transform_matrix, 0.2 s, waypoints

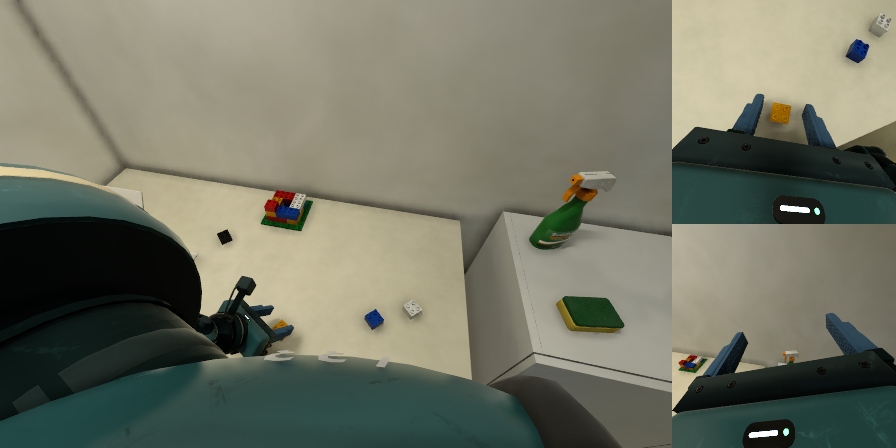R 456 -237 1380, 89 45 -7, 45 -84 30, 110. L 249 291 804, 64 -11 -76, -17 -99 0, 55. Base. Head 33 48. Camera 95 43 1400, 56 37 -74, 55 -84 0
right matrix: -0.079 0.452 0.889 0.456 0.299 -0.840 0.453 -0.237 0.951 0.302 -0.069 1.380; gripper: 0.110
left matrix: 0.748 -0.168 0.642 0.249 -0.130 -0.986 -0.106 0.291 0.651 -0.004 -0.759 0.804; gripper: 0.055
base: 0.000 0.000 0.000
head: 0.577 0.836

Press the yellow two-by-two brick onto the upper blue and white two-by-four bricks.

right matrix: -0.079 0.452 0.889 0.456 0.299 -0.840 0.453 -0.237 0.951 0.301 -0.069 1.380
left matrix: 0.748 -0.167 0.642 0.249 -0.129 -0.986 -0.106 0.289 0.651 -0.004 -0.759 0.768
base: 0.000 0.000 -0.001
head: 0.578 0.836
